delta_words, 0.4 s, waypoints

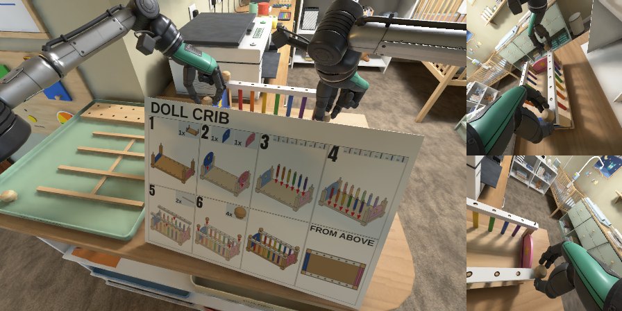R 200 295 410, 0 100 -2, 71 1 70, 29, tips 16 25 125, 24 69 125, 6 68 125, -10 43 56, -22 42 51. L -82 293 497, -1 100 2, -100 0 -10, 28, tips 16 -26 124, 23 -69 125, 7 -68 126, -10 -42 56, -22 -41 51. Base. Head 11 34. Camera 455, -3 71 70, 100 4 0

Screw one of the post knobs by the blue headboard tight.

R right 0 ccw 48 tipleft 1 open 4t499498500i500502500m500502500r500497505l501498505 L right 2 up 2 near 1 ccw 47 tipright 1 open 4t500502500i500500500m500497500r500501504l500501503 B500500500
